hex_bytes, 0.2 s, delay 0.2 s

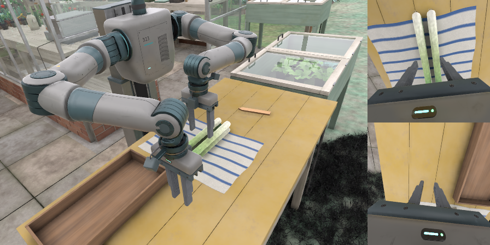R -57 543 439, 0 100 0, -76 0 65, 35. L 15 551 750, 0 100 1, 76 1 -65, 75. Base. Camera 636, -5 56 83, 100 9 0

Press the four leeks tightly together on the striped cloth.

800800800800800800BAE8008008008008008003CA800800800
